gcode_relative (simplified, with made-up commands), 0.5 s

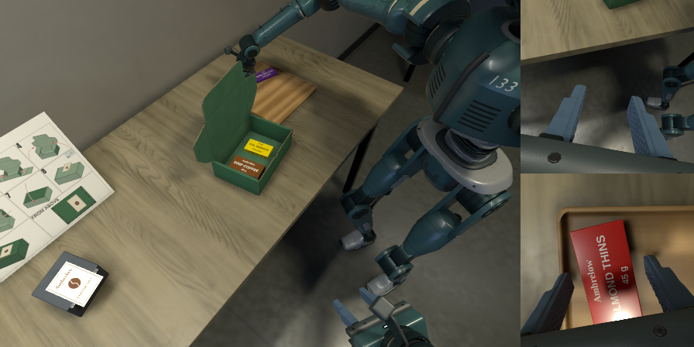R 452 -618 26, 19 -19 -96, -74 -67 -2, 75. L 533 274 249, 2 -73 -68, -100 -1 -1, 45. Base. Camera 734 353 863, -20 -54 -81, -93 37 -2

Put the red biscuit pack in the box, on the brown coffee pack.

T1 G91 G1 X-0.4 Y0.5 Z0.9 A-0.1 B0.1 C0.1 S65.6
